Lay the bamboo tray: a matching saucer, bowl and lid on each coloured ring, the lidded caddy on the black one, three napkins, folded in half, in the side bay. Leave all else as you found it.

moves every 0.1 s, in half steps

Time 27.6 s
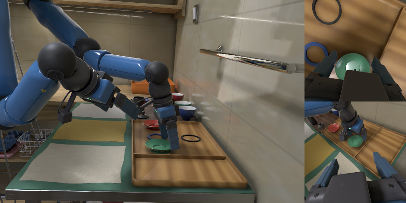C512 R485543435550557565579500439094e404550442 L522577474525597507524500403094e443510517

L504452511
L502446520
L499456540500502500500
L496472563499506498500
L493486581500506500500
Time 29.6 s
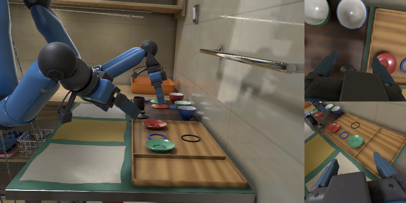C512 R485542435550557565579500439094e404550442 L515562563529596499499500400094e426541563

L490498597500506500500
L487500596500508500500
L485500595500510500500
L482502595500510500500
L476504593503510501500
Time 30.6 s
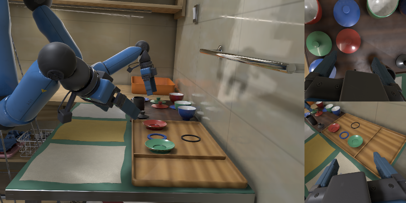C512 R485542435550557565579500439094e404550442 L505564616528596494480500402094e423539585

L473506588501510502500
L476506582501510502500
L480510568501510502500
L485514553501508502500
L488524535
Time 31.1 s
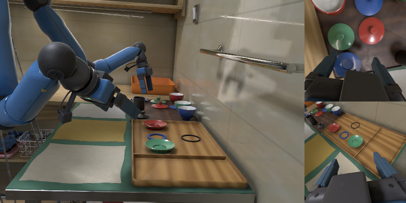C512 R485542435550557565579500439094e404550442 L499567636525596492471499404094e423536596

L493530520
L496534509
L498536504
L498536501
L500534500
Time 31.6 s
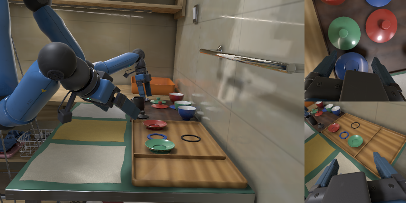C512 R485542435550557565579500439094e404550442 L498577640525596492470500404094e422537596

L497526499
L494514501
L490504503
L490500503
L494500501
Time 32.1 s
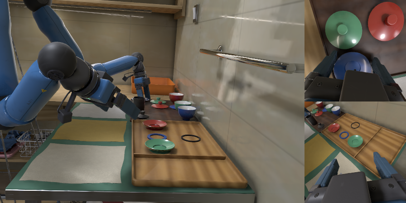C512 R485542435550557565579500439094e404550442 L496581640525596492470500404094e420538595

hold
hold
L500500500500502500494
hold
hold
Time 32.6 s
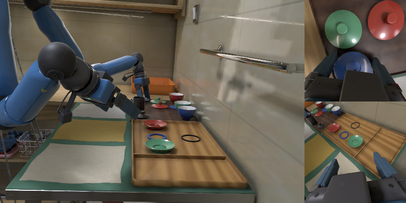C512 R485543435550557565579500439094e404550442 L496581640525596492470500405094e420538595

hold
L500500500500500500494
hold
hold
hold
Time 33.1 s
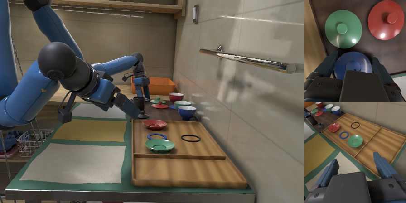C512 R485542435550557565579500439094e404550442 L496581640525596492470500405091e420538595

L500488500
L500474500
L502458499
L502450496
L505448492
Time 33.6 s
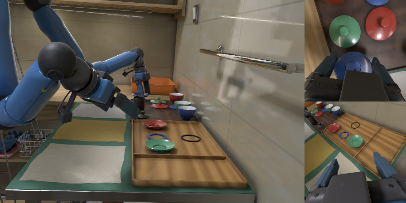C512 R485542435550557565579500439094e404550442 L496573640525596492470500405091e421537596

L510452485500498500500
L518462468500496500500
L528474453500494500500
L536488439500490500500
L541496429498490501500
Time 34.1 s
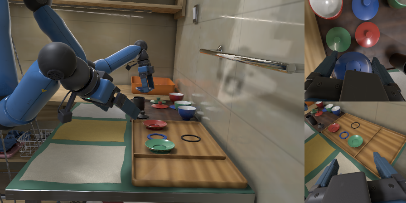C512 R485542435550557565579500439094e404550442 L502564629526596494475500403091e425536592

L545498427500490500500
L545496427500490500500
L542498426500490500500
L539498425500490500500
L532498421500492500500
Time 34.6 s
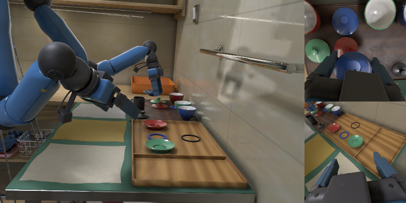C512 R485543435550557565579500439094e404550442 L514564609526597496485500401091e430536583

L527498416500492500500
L518500410500494500500
L509502406499496498500
L504504405497496499500
L501502404498496501500
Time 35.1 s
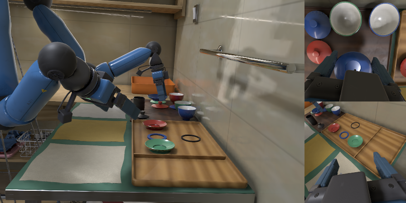C512 R485543435550557565579500439094e404550442 L519564583526596497490500400091e430538572

L500502402500496500500
L500502402500496500500
L500502402500494500500
L501502404500494500500
L499502405498496501500
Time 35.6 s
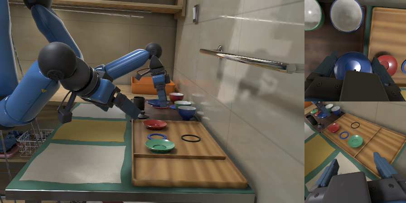C512 R485543435550557565579500439094e404550442 L519565556526597499496501400091e429539561

L498502403498496501500
L500502402500496500500
L501502404500496500500
L501502404499496498500
L501502404499496498500
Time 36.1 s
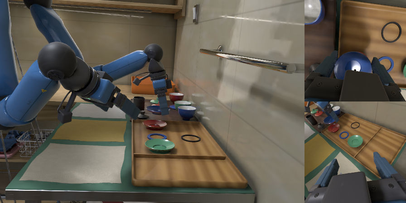C512 R485543435550557565579500439094e404550442 L519566529526597500500500400091e431537549

L499502408500496500500
L499502412498496501500
L500504426498496501500
L501506439
L498510454499498498500
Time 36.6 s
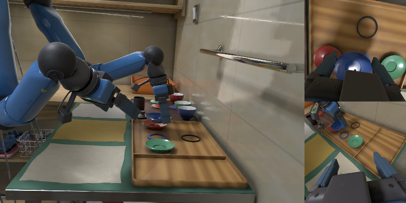C512 R485543435550557565579500439094e404550442 L519568507526597501504500400091e434532539

L499514468499498498500
L500520481
L499520487
L499522491
L500524496
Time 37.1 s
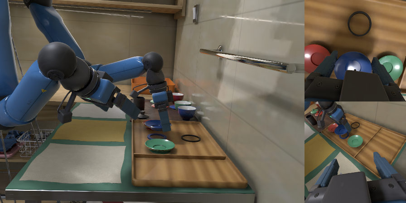C512 R485543435550557565579500439094e404550442 L519573501526596501504500400091e433531536

L499522498
L499518498
L499510498
hold
hold
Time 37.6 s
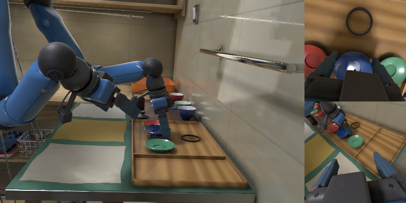C512 R485543435550557565579500439094e404550442 L519577500526596501504500400091e433532536

L500498500
hold
L500500500
L500506500
L500510500
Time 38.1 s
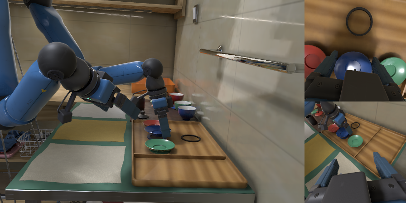C512 R485543435550557565579500439094e404550442 L519578500526596501504500400091e433532536

L498510501
L498510501
L500510500
L500506500
hold
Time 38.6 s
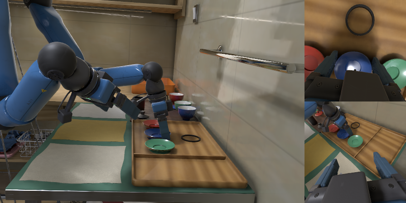C512 R485542435550557565579500439094e404550442 L519581500526596501504500400091e433532537

hold
L498500501500500500510
hold
hold
L500500500
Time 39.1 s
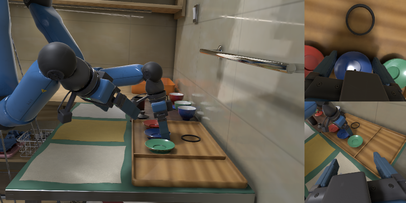C512 R485543435550557565579500439094e404550442 L518581501526596501504500400094e432532537

hold
hold
hold
hold
L507494500
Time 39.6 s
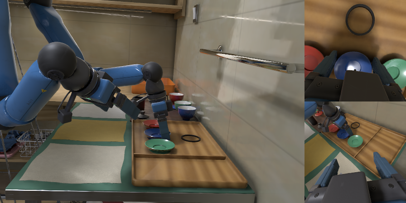C512 R485543435550557565579500439094e404550442 L518581501526596501504500400094e432532537

L513486502
L513476502
L510468506
L512456509
L515450517
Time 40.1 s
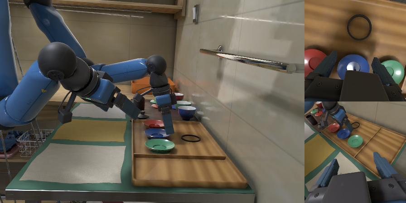C512 R485543435550557565579500439094e404550442 L522573502526596501504500400094e436529536

L520456534
L525468553501498497500
L527480572
L529488583501498497500
L529490588501498497500
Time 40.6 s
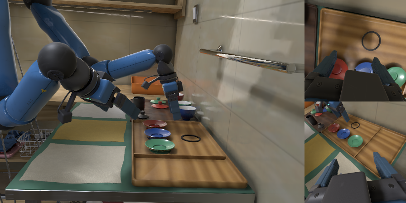C512 R485543435550557565579500439094e404550442 L529565518528596501506500400094e439529543

L530490589500498496500
L530488589501498495500
L530490589
L530490589501498497500
L529490588500498496500
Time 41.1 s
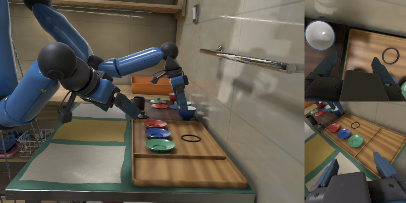C512 R485542435550557565579500439094e404550442 L537562543531595502507500400094e443528553

L527492580
L523494570501500497500
L516498558501498497500
L512506547501498497500
L508512542
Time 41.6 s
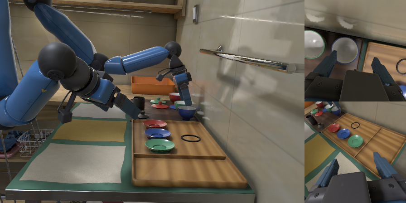C512 R485542435550557565579500439094e404550442 L543562561534594502508500400094e446526562

L506512538
L505512527
L501510518
L499504510
hold
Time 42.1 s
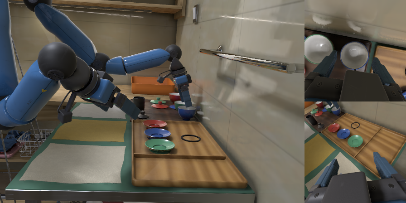C512 R485543435550557565579500439094e404550442 L544565568534594503508500400094e446525565

L500500500
hold
hold
L502510499
L504520500
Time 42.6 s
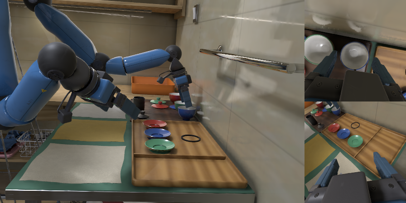C512 R485542435550557565579500439094e404550442 L545566568534594503508500400094e446525565

L504526500
L505526501
L504524500
L504518500
L502510499502502499500
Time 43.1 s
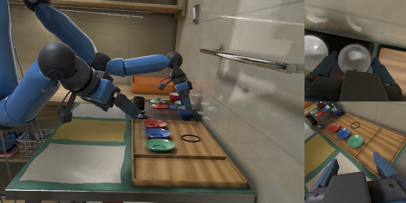C512 R485543435550557565579500439094e404550442 L546573568534594503508500400094e447525565

L500502500
L500498500500500500500
L500498500500500500496
hold
hold
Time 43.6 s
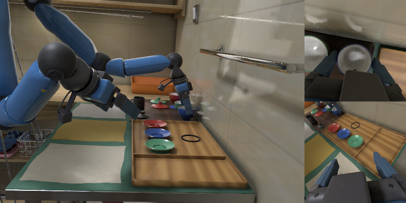C512 R485543435550557565579500439094e404550442 L546573568534594503507501400094e447525565

hold
L498500501500500500496
hold
L500500500500500500496
hold
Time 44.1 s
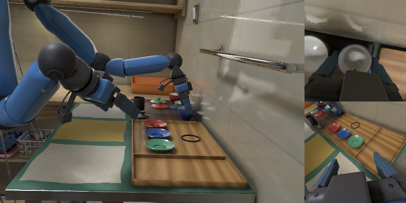C512 R485542435550557565579500439094e404550442 L546573568534594503507501400086e446525565

L500500500500500500496
hold
hold
L497486499
L496474498
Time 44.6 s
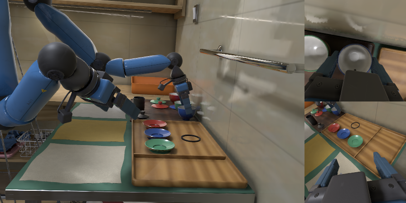C512 R485543435550557565579500439094e404550442 L546572568534594503507501400085e446525565

L495462496
L491454493
L486458480500502500500
L481468465500504500500
L474482448500508500500
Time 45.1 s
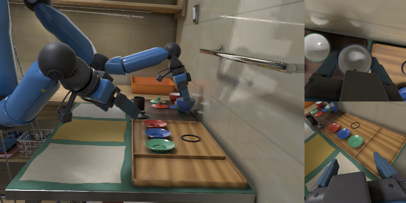C512 R485542435550557565579500439094e404550442 L543562563534594503506501400085e445526563

L467492433500510500500
L465498421498512501500
L463498418498512501500
L461498419500512500500
L463498418500512500500
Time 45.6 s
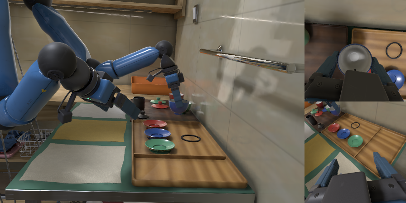C512 R485543435550557565579500439094e404550442 L533561542534594499495500400085e438532555

L463500418498514501500
L461500419500514500500
L461500419500512500500
L464498419498512501500
L463498422498512501500
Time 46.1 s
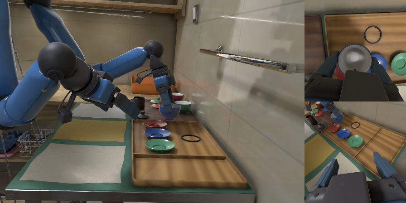C512 R485543435550557565579500439094e404550442 L522561519534594494483500401085e432535546

L464500424500512500500
L470502434500510500500
L476504449500508500500
L481510465498506501500
L487514475
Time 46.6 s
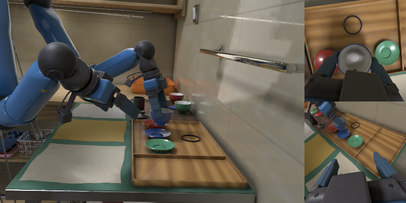C512 R485543435550557565579500439094e404550442 L514562503533594491474500403085e428536541

L491518485499502498500
L493520488
L495520491500500500500
L497518495
L496510498
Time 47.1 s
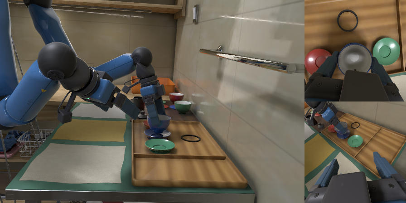C512 R485543435550557565579500439094e404550442 L513568500533594491474500404085e426538540

hold
L500498500
hold
hold
L500504500
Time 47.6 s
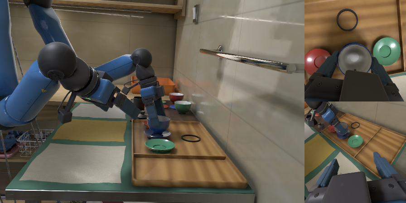C512 R485543435550557565579500439094e404550442 L513568500533594491474500404085e426538540

L500508500
L498510501
L498510501
L498510501
L498510501
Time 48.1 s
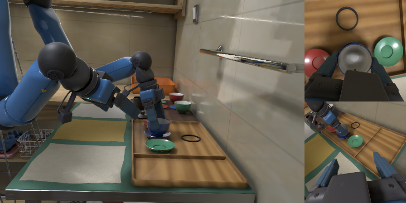C512 R485543435550557565579500439094e404550442 L512571500533594491474500404085e425538541

hold
L500502500
hold
hold
L500502500500500500510
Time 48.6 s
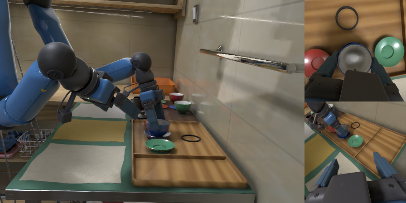C512 R485542435550557565579500439094e404550442 L512572500533594491474500404085e425538541

hold
hold
hold
hold
hold
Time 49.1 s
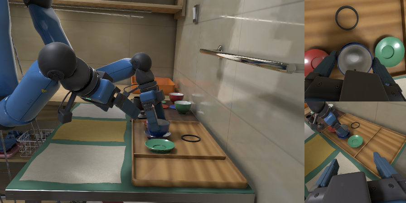C512 R485543435550557565579500439094e404550442 L513572500533594491474500404094e425538541

hold
hold
L497488502
L493476504
L492468507
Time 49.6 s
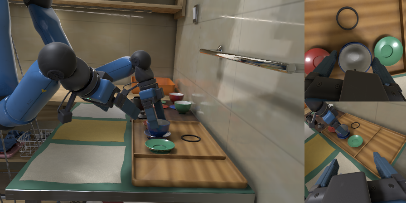C512 R485543435550557565579500439094e404550442 L512569500533594491474500404094e425538541

L497462511
L507456519
L516456530500498500500
L522470552500494500500
L526486571500490500500
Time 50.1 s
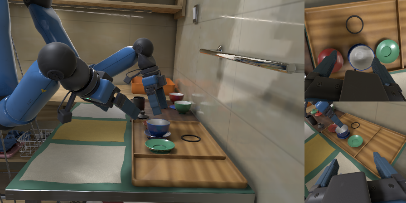C512 R485543435550557565579500439094e404550442 L514559508534594491476500403094e428537543

L529496583500488500500
L529500592500486500500
L530502594501486502500
L530502594501486502500
L532500593500486500500
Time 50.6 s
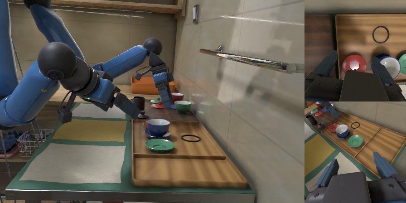C512 R485542435550557565579500439094e404550442 L523559533533594496488500401094e432536552

L532500593500488500500
L530498594502488499500
L529500592502486499500
L529500592500486500500
L530500594500486500500
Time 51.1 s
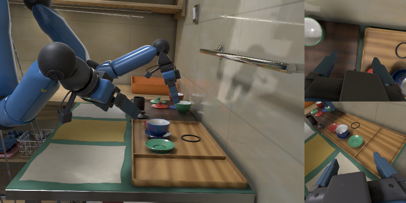C512 R485542435550557565579500439094e404550442 L532559559534594500501499400094e438533561

L530500594502486499500
L528500590502486499500
L526502582500488500500
L522502573500490500500
L516506558500492500500
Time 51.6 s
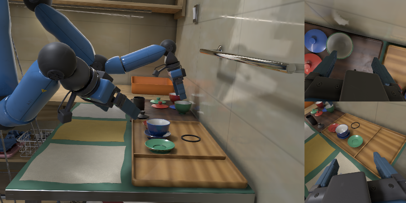C512 R485542435550557565579500439094e404550442 L539560582533594504513500401094e444527571

L513512546
L509516539502498499500
L507518535
L505516527
L503512517
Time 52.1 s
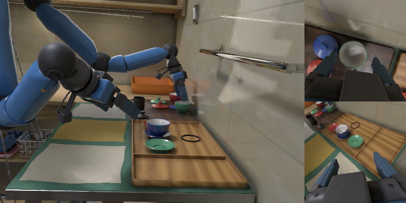C512 R485542435550557565579500439094e404550442 L542564593533594505515500401094e446525576

L501506509
hold
hold
hold
L502510499
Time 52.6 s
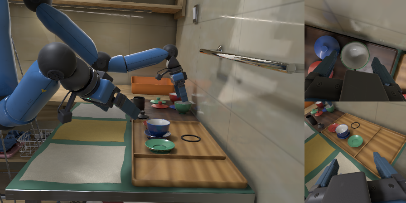C512 R485543435550557565579500439094e404550442 L542565594534594505515500401094e446525576

L504520500
L505526501
L507526500
L504522500
L503516498
